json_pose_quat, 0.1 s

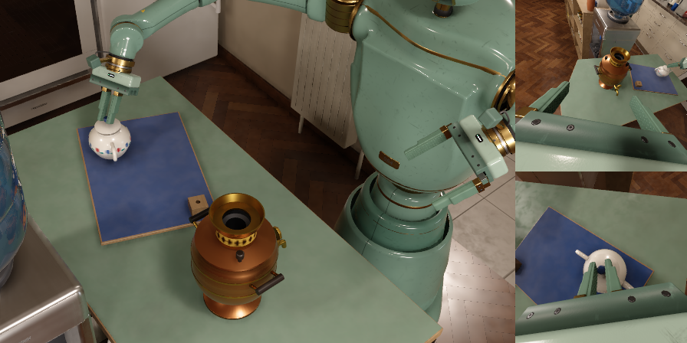R 586 -551 119, 52 19 -83, 34 -94 0, 15. L 442 217 389, 69 -45 -57, -53 -85 2, 110. Base. Camera 1227 534 1147, -53 -48 -70, -71 71 6
{"right": {"position": [0.586, -0.551, 0.119], "rotation": [0.050, -0.943, -0.163, -0.285], "gripper": 0.015}, "left": {"position": [0.442, 0.217, 0.389], "rotation": [0.138, 0.852, -0.241, 0.444], "gripper": 0.110}, "base": [0.000, 0.000, 0.000]}

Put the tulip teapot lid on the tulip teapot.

{"right": {"position": [0.585, -0.550, 0.113], "rotation": [0.051, -0.943, -0.163, -0.285], "gripper": 0.048}}
